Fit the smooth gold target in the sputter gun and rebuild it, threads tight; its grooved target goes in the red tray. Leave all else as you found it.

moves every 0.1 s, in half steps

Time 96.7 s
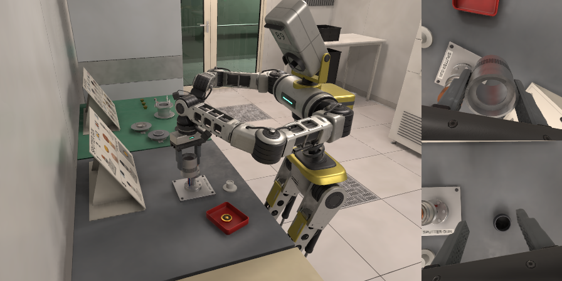C526 R474641553463592489448490585068e508605625 L484642489500600499416500445058e542603447

R472484596498476526500 L504462590502518501500
R475484586499478524500 L502478594502518501500e470478552
R481488567499484520500 L503494585500516500500e477476547
R488492544498488512500 L504506570500514500500e480486542
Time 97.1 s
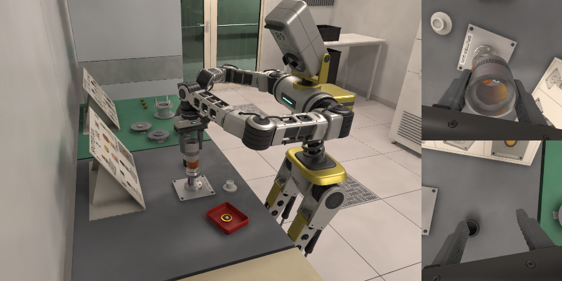C526 R469639570451585481439481577068e520605645 L485639508500600499410499456058e536598458

R494496520 L502516544
L500524521500504500500
L502528505
L501522503
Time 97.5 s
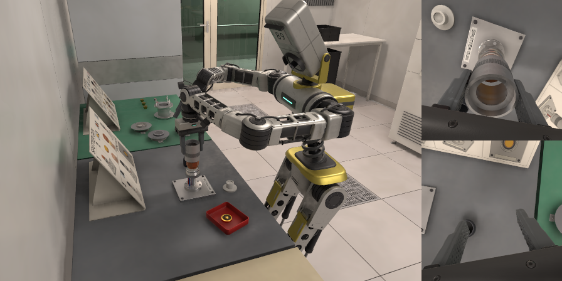C526 R469638571450584480438481576068e523605648 L485644513500600500409500459058e535600461

L500514500
L500508500
hold
hold
hold
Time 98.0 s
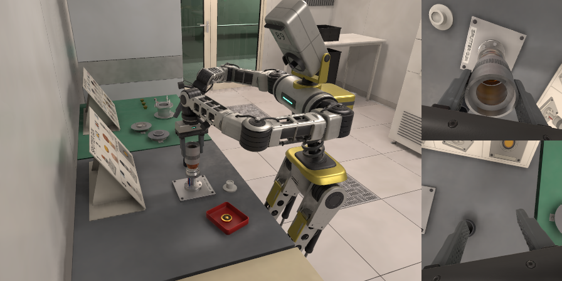C526 R469638571450584480438481576068e523605648 L485646513500600500409500459058e535601461

L500504500
L500512500
L501522498
L501530498
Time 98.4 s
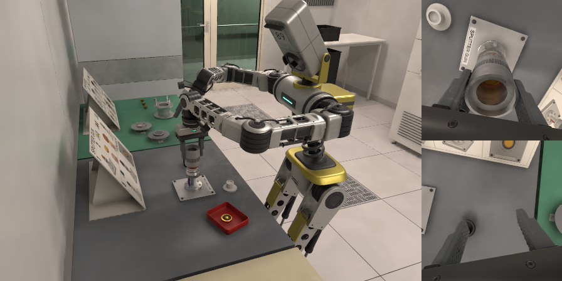C526 R469638571450584480438481576068e523605648 L485650513500600500409500459058e535602461

L500534500
L502534501
L500526500
L500520500
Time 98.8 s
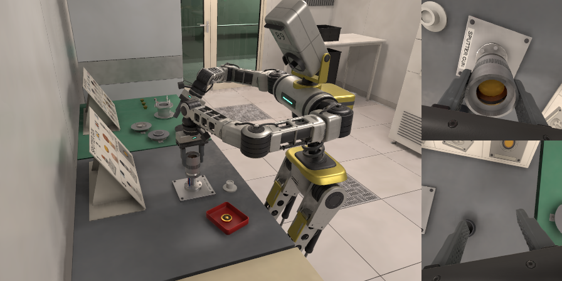C526 R469638571450584480438481576068e523605648 L485656513500600500409500459058e535606461

L500512500
L500506500
L500502500
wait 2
L500502500500546500500
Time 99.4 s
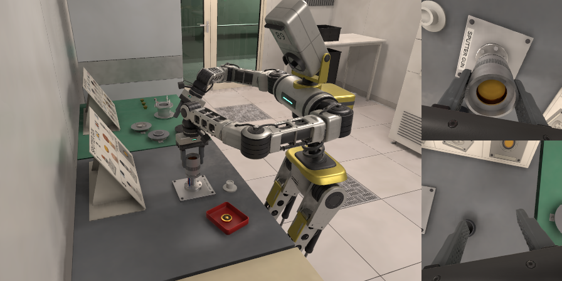C526 R469638571450584480438481576068e523605648 L485658513500600500409500459058e535607461

L500502500500592500500
L500502500500608500500
L500502500500610500500
L500502500500610500500
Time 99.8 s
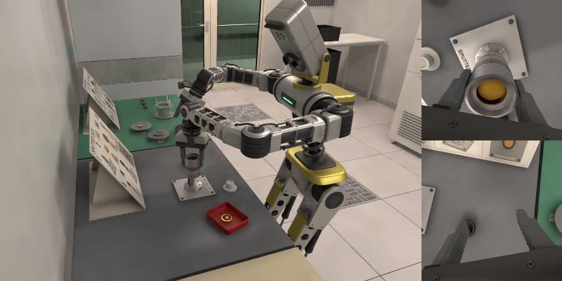C526 R469638571450584480438481576068e523605648 L485658513500600500405500532058e535606461

L500502500500610500500
L500502500500610500500
L500502500500610500500
L501502498500610500500
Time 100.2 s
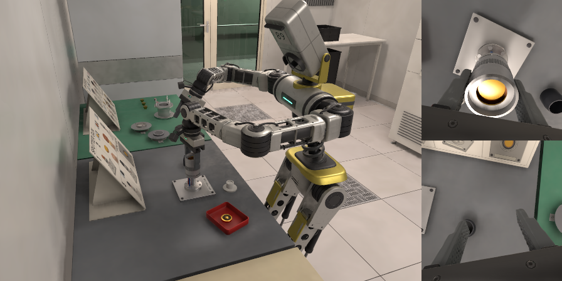C526 R469638571450584480438481576068e523605648 L485658513500600500459500591058e535605461

L501500498500612500500
L501500498500612500500
L501500498500610500500
R500500500 L501500498500610500500
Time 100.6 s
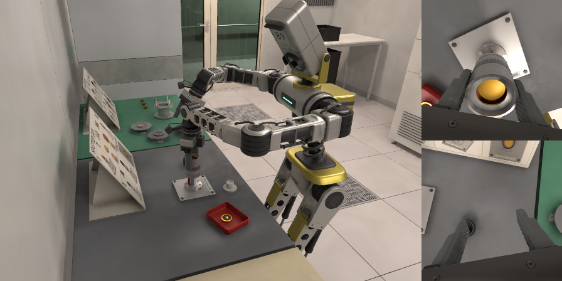C526 R469638571450584480438481576068e523605648 L485658513500600500539500592058e535605461

L501500498500610500500
L501500498500610500500
L501500498500610500500
L501500498500610500500
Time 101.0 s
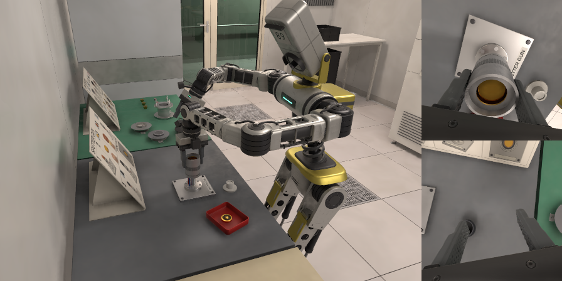C526 R469638571450584480438481576068e523605648 L485658513500600500594500533058e535604461

L501500498500610500500
L501500498500610500500
L501500498500610500500
L499500497500610500500
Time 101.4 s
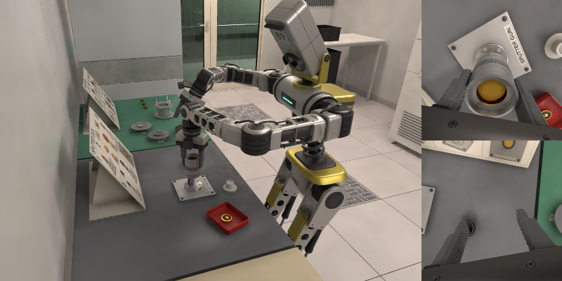C526 R469638571450584480438481576068e523605648 L485658513500600500589500454058e535604461

L499500497500610500500
L499500497500610500500
L499500497500610500500
L499500497500610500500
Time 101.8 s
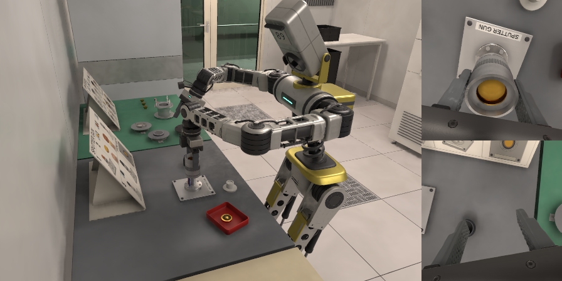C526 R469638571450584480438481576068e523605648 L485658513500600500526500403058e535604461

L499500497500610500500
L498500499500610500500
L498500499500604500500
L498500499500566500500
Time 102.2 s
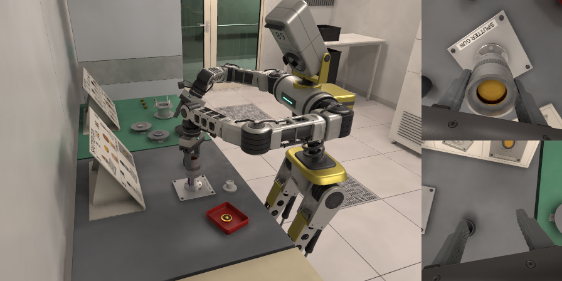C526 R469638571450584480438481576068e523605648 L485658513500600500448500415058e535604461

hold
hold
hold
L500500500500498500512
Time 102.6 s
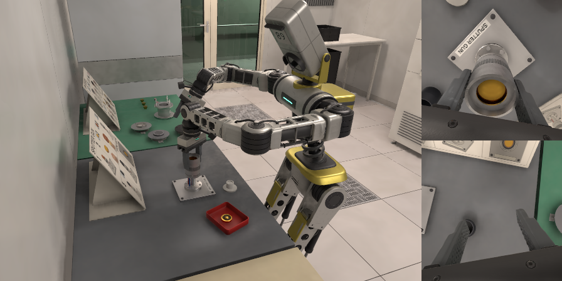C526 R469638571450584480438481576068e523605648 L485658513500600500440500420058e535603461

L500500500500490500500
L500500500500452500500
L500500500500412500500
L500500500500392500500
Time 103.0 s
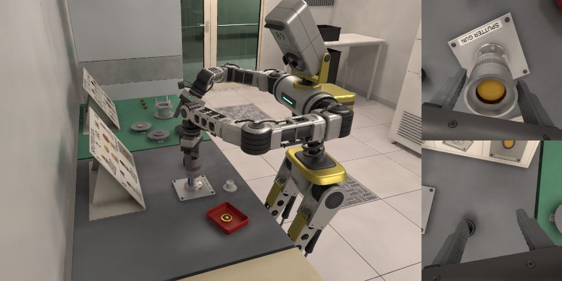C526 R469638571450584480438481576068e523605648 L485658513500600500480500402070e535604461

L500500500500390500500
L500500500500390500500
L500500500500390500500
L500500500500390500500
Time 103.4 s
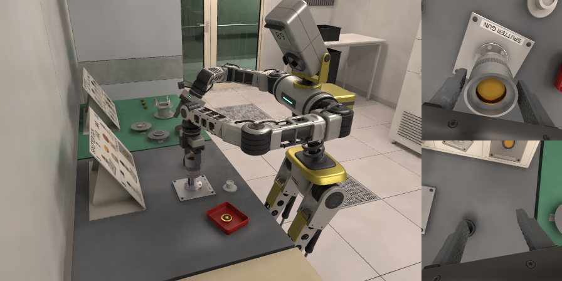C526 R469638571450584480438481576068e523605648 L485658513500600500558500419070e535604461

L500500500500390500500
L500500500500390500500
L500500500500390500500
L500500500500388500500
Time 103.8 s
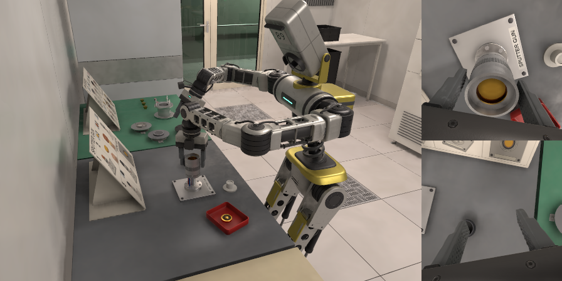C526 R469638571450584480438481576068e523605648 L485658513500600500599500488070e535604461

L500500500499388502500
L500500500499390502500
L500500500500390500500
L500500500500390500500
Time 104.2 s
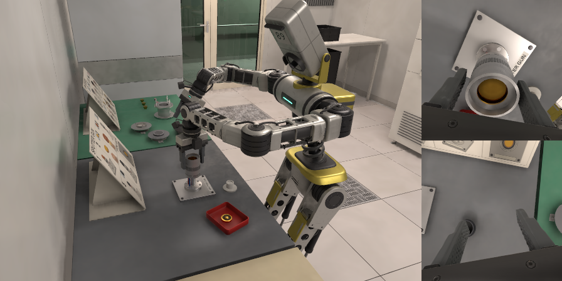C526 R469638571450584480438481576068e523605648 L485658513500600500576500565070e535605461

L500500500500390500500
L502500501500390500500
L500500500500390500500
L500500500500390500500
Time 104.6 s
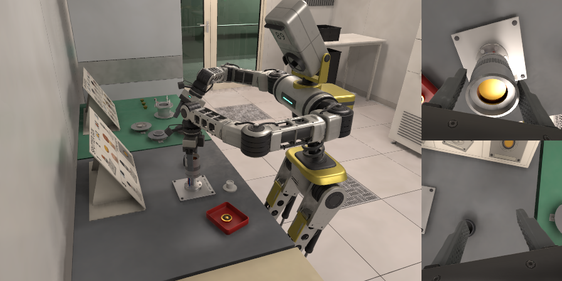C526 R469638571450584480438481576068e523605648 L485658513500600500504500600070e535605461

L500502500500390500500
L500502500500390500500
L500500500500390500500
L500498500500390500500
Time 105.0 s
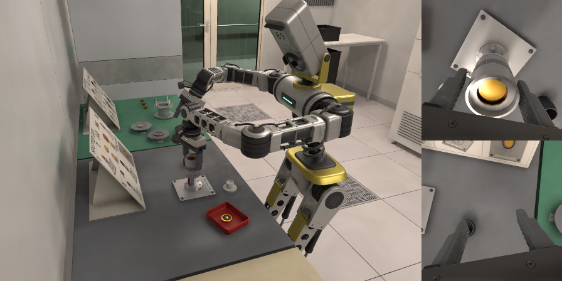C526 R469638571450584480438481576068e523605648 L485658513500600500429500571070e535606461

L500500500500390500500
L500500500500388500500
L500500500500388500500
L500500500500390500500
